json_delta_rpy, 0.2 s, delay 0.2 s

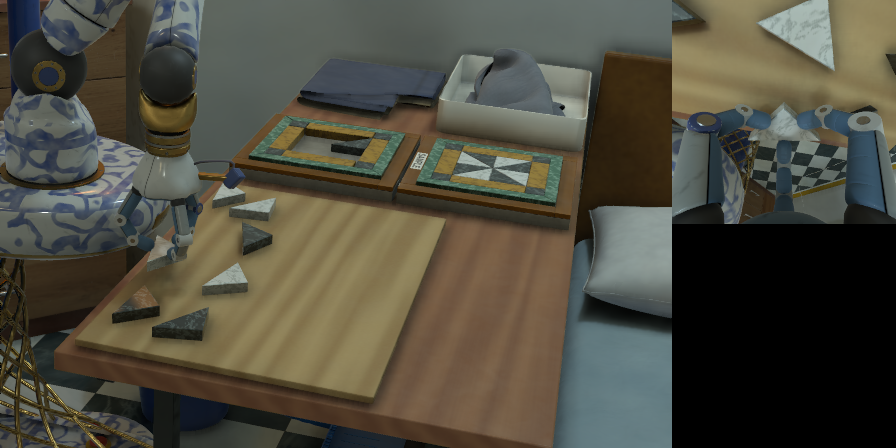R 324 -189 50, 0 1 -100, -30 -96 -1, 33, tips 0 -24 133, 21 12 133, -21 12 132. Base. Camera 831 -1498 723, -19 90 -40, 97 24 7

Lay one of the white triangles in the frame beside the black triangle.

{"arm": {"position": {"x": 19.6, "y": 50.8, "z": 3.3}, "rotation": {"roll": -0.1, "pitch": 0.0, "yaw": 10.7}, "grip": 0.12}}
